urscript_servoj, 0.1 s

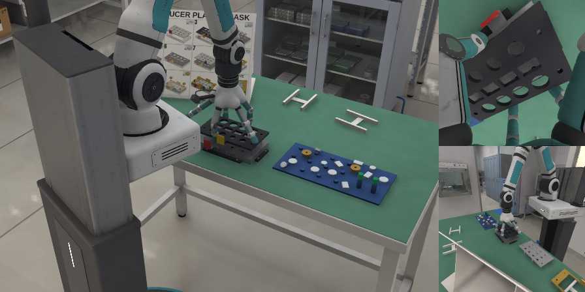R joints -14 23 136 4 22 -9, 403 91 56, -2 2 -100, 95 32 -1, 116, tips 0 -61 149, 117 -38 124, 38 57 147, -38 57 147, -117 -38 125. Torso joints 715. Base. Camera -474 -977 919, 52 65 -56, 78 -63 -1
servoj([-0.2391, 0.4077, 2.3667, 0.0656, 0.3830, -0.1518])
rq_move(67)
set_thumb([0.000, -0.061, 0.149])
set_index([0.117, -0.038, 0.124])
set_middle([0.038, 0.057, 0.147])
set_ring([-0.038, 0.057, 0.147])
set_little([-0.117, -0.038, 0.125])
set_torso([0.715])
set_base([0.000, 0.000, 0.0000])

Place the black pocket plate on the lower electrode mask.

servoj([-0.2450, 0.4321, 2.3636, 0.0458, 0.3627, -0.1285])
rq_move(92)
set_thumb([0.000, -0.035, 0.145])
set_index([0.118, -0.038, 0.124])
set_middle([0.032, 0.042, 0.148])
set_ring([-0.032, 0.042, 0.148])
set_little([-0.118, -0.039, 0.124])
